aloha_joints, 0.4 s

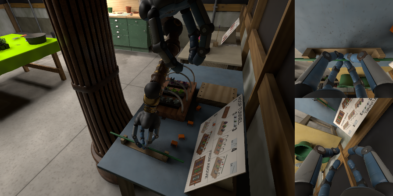R joints 83 106 -94 129 74 -68 71, 609 -462 1356, 41 -17 -90, 86 -27 44, 42, tips 0 -31 179, 31 0 179, 0 31 179, -30 0 179. L joints -12 51 -103 68 57 -41 -47, 426 -359 841, -3 -43 -90, 75 60 -30, 14, tips 0 16 178, 15 1 177, -1 -18 178, -17 -2 178. Torso joints 600. Base. Camera 679 -824 1510, -35 73 -58, 91 40 -4
[-0.204, 0.888, -1.805, 1.181, 0.987, -0.710, -0.828, 0.07, 0.000, 0.016, 0.178, 0.015, 0.001, 0.177, -0.001, -0.018, 0.178, -0.017, -0.002, 0.178, 1.454, 1.850, -1.637, 2.258, 1.293, -1.190, 1.231, 0.22, 0.000, -0.031, 0.179, 0.031, 0.000, 0.179, 0.000, 0.031, 0.179, -0.030, 0.000, 0.179, 0.600, 0.000, 0.000, 0.000]

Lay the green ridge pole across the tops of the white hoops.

[-0.191, 0.910, -1.817, 1.224, 0.977, -0.729, -0.783, 0.00, 0.000, 0.007, 0.172, 0.002, -0.002, 0.170, 0.002, -0.002, 0.169, -0.001, 0.002, 0.169, 1.454, 1.850, -1.637, 2.259, 1.293, -1.191, 1.232, 0.22, 0.000, -0.031, 0.179, 0.031, 0.000, 0.179, 0.000, 0.030, 0.179, -0.030, 0.000, 0.179, 0.600, 0.000, 0.000, 0.000]
